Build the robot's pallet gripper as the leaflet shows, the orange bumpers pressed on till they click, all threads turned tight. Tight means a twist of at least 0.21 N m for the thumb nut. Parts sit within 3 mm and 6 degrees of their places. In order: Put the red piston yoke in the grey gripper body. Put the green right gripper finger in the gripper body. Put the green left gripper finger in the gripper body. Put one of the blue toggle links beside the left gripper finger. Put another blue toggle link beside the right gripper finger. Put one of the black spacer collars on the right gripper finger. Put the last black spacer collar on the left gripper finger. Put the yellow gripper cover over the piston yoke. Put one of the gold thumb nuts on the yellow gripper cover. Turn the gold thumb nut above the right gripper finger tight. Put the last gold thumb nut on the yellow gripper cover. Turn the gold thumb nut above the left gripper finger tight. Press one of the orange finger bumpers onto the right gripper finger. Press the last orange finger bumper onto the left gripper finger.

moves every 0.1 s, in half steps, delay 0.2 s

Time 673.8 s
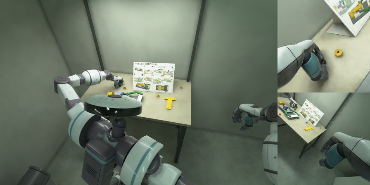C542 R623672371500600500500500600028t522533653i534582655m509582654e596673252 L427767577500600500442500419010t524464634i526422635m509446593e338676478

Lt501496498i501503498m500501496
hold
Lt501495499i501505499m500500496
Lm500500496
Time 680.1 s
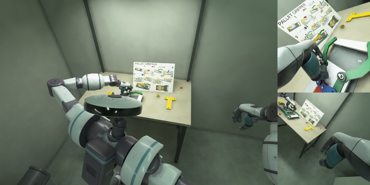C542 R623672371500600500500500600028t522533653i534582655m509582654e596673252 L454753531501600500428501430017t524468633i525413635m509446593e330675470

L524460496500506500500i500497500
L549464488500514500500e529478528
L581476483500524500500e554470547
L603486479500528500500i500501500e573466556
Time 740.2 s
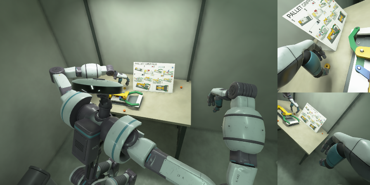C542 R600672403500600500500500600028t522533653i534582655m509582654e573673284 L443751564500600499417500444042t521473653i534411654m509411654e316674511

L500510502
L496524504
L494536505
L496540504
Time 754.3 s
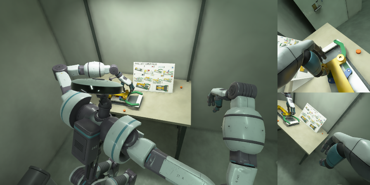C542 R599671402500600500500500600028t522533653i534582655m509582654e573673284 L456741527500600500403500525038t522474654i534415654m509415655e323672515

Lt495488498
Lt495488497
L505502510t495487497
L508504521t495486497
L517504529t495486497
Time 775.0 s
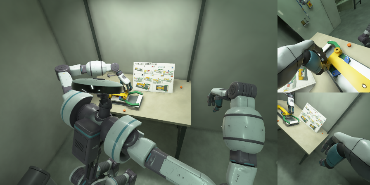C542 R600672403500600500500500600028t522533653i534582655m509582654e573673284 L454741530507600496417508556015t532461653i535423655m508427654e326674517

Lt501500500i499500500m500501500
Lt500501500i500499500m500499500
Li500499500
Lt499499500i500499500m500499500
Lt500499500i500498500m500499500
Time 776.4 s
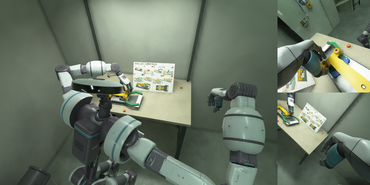C542 R600672403500600500500500600028t522533653i534582655m509582654e573673284 L454741529506600496418507557037t522471654i534413654m509413655e326674517

hold
R481510510500498500500t500498500i500503500m500503500 L500482500
R460520522500494500500 L498462500
R439528534500490500500t500498500 L484440505500494502500
R425534541500488500500 L469430511502486502500
R410542548500488500500 L447418519502476502500
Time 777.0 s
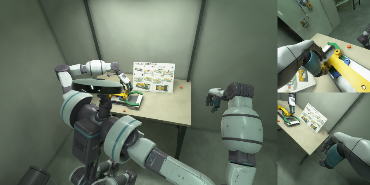C542 R596674404500600500498500600032t521532653i534584655m509584654e573673284 L454738529506600496418507557036t522470653i534414655m509413655e326674517

R400548551500486500500 L432412524500468502500
R392548556502484500500 L420404527500464502500
R391550558502484502500 L416404529500460502500
R393552560500484502500 L412404532500458504500
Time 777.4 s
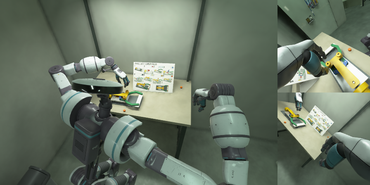C542 R580682414500600500490500599033t521531653i534585655m509585654e574673286 L444722533505600498410506544036t522470653i534414655m509413655e316672510

R393554558500484502500 L412404532500458504500
R393554558500484500500e533500557 L412404532500460504500
R393552558502484502500e534498567 L412406532500460504500
R393552560502484502500e537498577 L412406532500458504500
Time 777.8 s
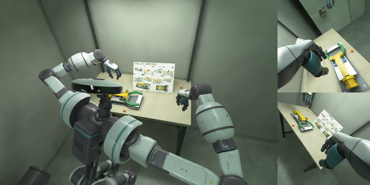C542 R558692425500600499479501598034t521531653i534585655m509585654e580673295 L427703539504600499402504517036t522471653i534414655m509413655e302672498

R393554558502484502500 L416414529500460504500
R393552558502484500500 L424420529500464504500
R393552560500484500500 L434432526500468504500
R393556560500484502500e531510624 L450446521498474504500
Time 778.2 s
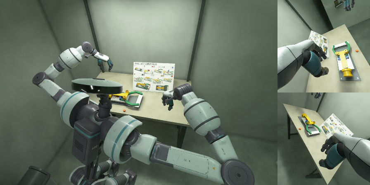C542 R536703437500600500468500595034t521531653i534585655m509585654e587673310 L409684545502600500401502489036t522471653i534414655m509413655e295674490

R395554560502484502500 L461460515500482504500
R395554558502484502500 L479478508500490502500
R393554558502484500500
R393556558502484500500e501528648
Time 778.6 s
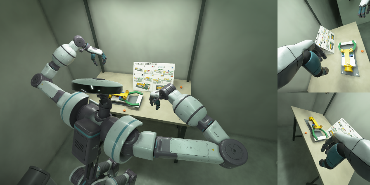C542 R515713449500600499458501591034t521531653i534585655m509585654e593675335 L398673549501600500404500470036t522471653i534414655m509413655e293674488

R393556560502484500500e493528647
R395556560502484502500e481532644
R395554558502484502500e472538641
R394558556502486502500e462544638 L500500500
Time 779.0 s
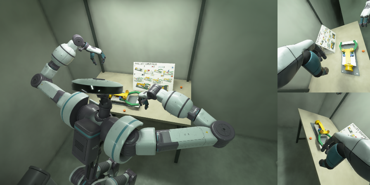C542 R493725460500600499448501585034t521531653i534585655m509585654e594681365 L397672549500600500405500469036t522471653i534414655m509413655e293674487

R397558557502486500500e456544634
R399560557502486500500
R402558555502486500500
R412554548502488502500
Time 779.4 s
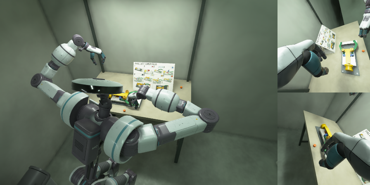C542 R472736472500600499439501579034t521531653i534585655m509585654e587689394 L397672549500600500405500469036t522471653i534414655m509413655e293674487

R427550541502488502500
R447546531e462530552
R464538523502494500500e473522535
R483524514
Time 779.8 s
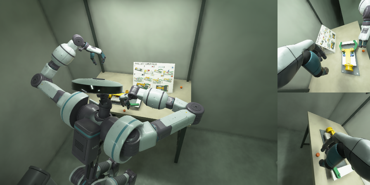C542 R454747481500600499432501573034t521531653i534585655m509585654e576698414 L397672549500600500405500469036t522471653i534414655m509413655e293674487

hold
hold
hold
hold
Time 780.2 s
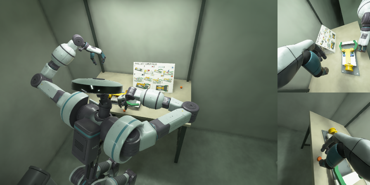C542 R449753484500600500430501572034t521531653i534585655m509585654e572701419 L397672549500600500405500469036t522471653i534414655m509413655e293674487

R500514500
R500528500
R502540500
R502540500
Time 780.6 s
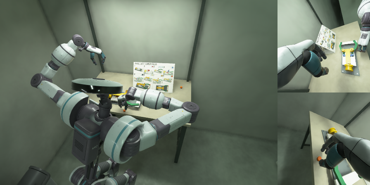C542 R449753484500600500430500572034t521531653i534585655m509585654e572702418 L397672549500600500405500469036t522471653i534414655m509413655e293674487

R500534498
R500524500
R500516500
R500510500
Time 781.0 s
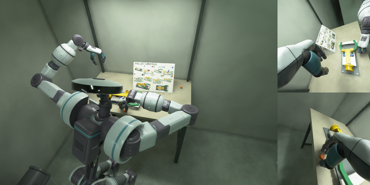C542 R449761484500600500430500572034t521531653i534585655m509585654e572707417 L397672549500600500405500469036t522471653i534414655m509413655e293674487

R500504500
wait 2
Rt500505500i500496500m500496500
Rt500506500i500495500m500495500
Rt500506500i500495500m500495500
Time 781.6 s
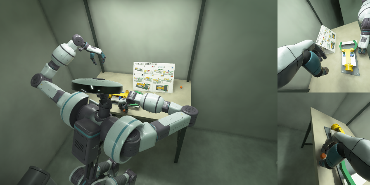C542 R449763484500600500430500572033t521531653i534585655m509585654e571709416 L397672549500600500405500469036t522471653i534414655m509413655e293674487

Rt500505500i500495500m500495500
Rt500505500i500495500m500495500
Rt500505500i500494500m500495500
Rt500505500i500494500m500495500
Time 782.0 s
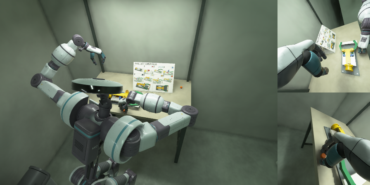C542 R449763484500600500430500572022t522537653i534579655m509579655e571708417 L397672549500600500405500469036t522471653i534414655m509413655e293674487

Rt500501500i499494500m500495500
Rt500506498i499498499m500498499 L500500500
Rt501515495i498495497m499495497
Rt502524492i498491496m499492495
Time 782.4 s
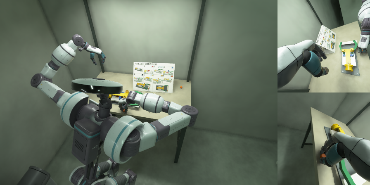C542 R449763484500600500430500572014t522539654i534573655m509574655e571708417 L397672549500600500405500469036t522471653i534414655m509413655e293674487

Rt502524492i498489496m499490495
hold
Ri498488496
hold
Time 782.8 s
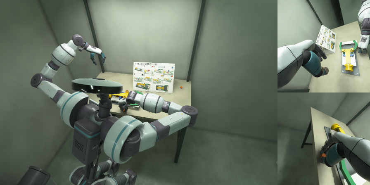C542 R449763484500600500430500572011t522542653i534573654m508574654e571709416 L397672549500600500405500469036t522471653i534414655m509413655e293674487

hold
R500484500e502484504
R502464500e505472508
R506440501500502500500e508460505
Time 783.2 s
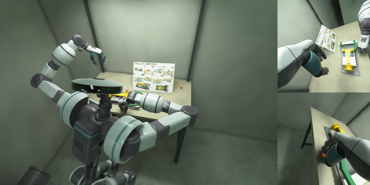C542 R449763484500600500430500572010t521542653i534573654m508574654e571709416 L397672549500600500405500469036t522471653i534414655m509413655e293674487

R516430503500506500500e514456499
R543420512500514500500e524446482
R568428516500520500500e533448465
R592438522498528500500
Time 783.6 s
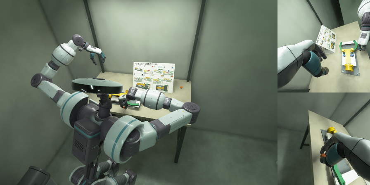C542 R452751485500600500432500574010t521542653i534573654m508574654e573701417 L397672549500600500405500469036t522471653i534414655m509413655e293674487

R603456525498532500500
R601478525500532500500
R586498522500526498500
R562518515500518498500
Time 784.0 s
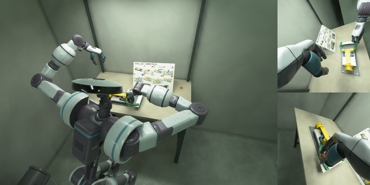C542 R470740489500600500448500585010t521542653i534573654m508574654e580693408 L397672549500600500405500469036t522471653i534414655m509413655e293674487

R539528511500512498500e508508477
R516524505
R506510501500502500500
hold
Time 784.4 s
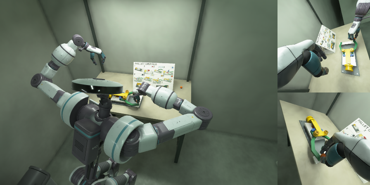C542 R481743492500600500459501591010t521542653i534573654m508574654e584694399 L397672549500600500405500469036t522471653i534414655m509413655e293674487

hold
R498500500
hold
hold
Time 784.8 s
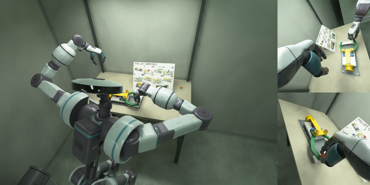C542 R482743492500600500459500591010t521542653i534573654m508574654e584694398 L397672549500600500405500469036t522471653i534414655m509413655e293674487

hold
R498500502
hold
R500500500
hold
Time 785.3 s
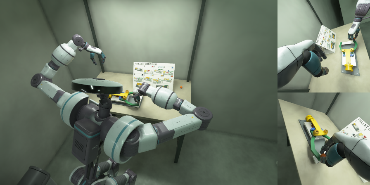C542 R481743492500600500459500591010t521542653i534573654m508574654e584694399 L397672549500600500405500469036t522471653i534414655m509413655e293674487

hold
R500508500
R502514500
R502516500
